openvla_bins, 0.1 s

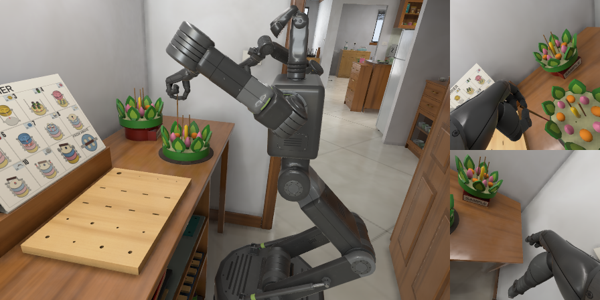R 86 -341 1444, -6 91 40, -81 -28 51, 96, tips 15 -12 123, 21 106 124, 4 106 125, -13 107 122, -28 104 102. L -191 -193 1105, -14 90 42, 96 23 -17, 0, tips 18 -38 106, 19 -53 108, 6 -45 63, -10 -42 56, -22 -41 51. Base. Camera 536, 5 -91 -40

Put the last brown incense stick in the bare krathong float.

128 128 128 128 128 128 255 128 128 128 128 128 128 128 128 128 128 128 128 128 128 128 134 128 142 129 115 122 0 128 128 128 128 128 128 128 128 128 128 128 128 128 128 128 128 128 128
